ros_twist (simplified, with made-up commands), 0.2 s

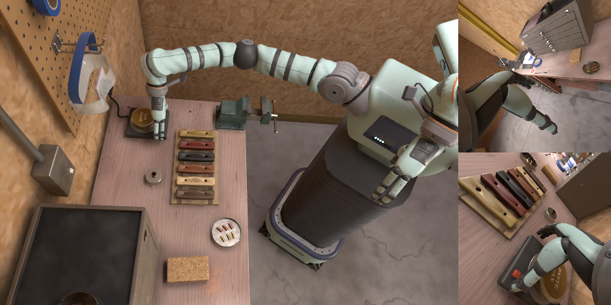R 412 -645 37, -11 -7 -99, 84 53 -14, 81, tips 13 -18 99, 18 96 100, 4 97 101. L 402 -56 374, 0 0 -100, -100 0 0, 81, tips 13 10 103, 18 -89 104, 3 -89 105. Camera 828 -218 915, -46 -19 -87, -56 82 11

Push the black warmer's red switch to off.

right_twist: {linear: {x: 0.003, y: 0.003, z: -0.037}, angular: {x: 0.00, y: 0.00, z: 0.00}}
right_gripper: {position: 0.081}
right_thumb: {thumb_x: 0.000, thumb_y: 0.028, thumb_z: 0.017}
right_index: {index_x: 0.000, index_y: -0.029, index_z: 0.016}
right_middle: {middle_x: 0.000, middle_y: -0.028, middle_z: 0.017}
left_twist: {linear: {x: 0.000, y: 0.000, z: 0.000}, angular: {x: 0.00, y: 0.00, z: 0.00}}
left_gripper: {position: 0.081}
left_thumb: {thumb_x: 0.000, thumb_y: 0.000, thumb_z: 0.000}
left_index: {index_x: 0.000, index_y: 0.000, index_z: 0.000}
left_middle: {middle_x: 0.000, middle_y: 0.000, middle_z: 0.000}
